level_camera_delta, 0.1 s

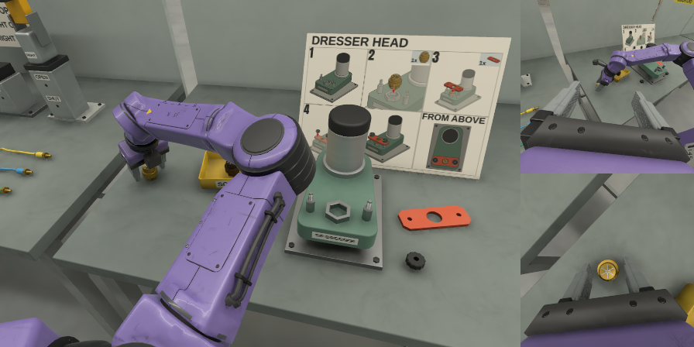R -313 511 609, -27 91 33, 77 0 64, 56. L -507 220 400, 71 38 59, 62 5 -78, 94. Base. Camera 1391, -5 67 74, 100 7 0

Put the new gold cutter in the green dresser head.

R500500500500500500473 L500500500 B500500500
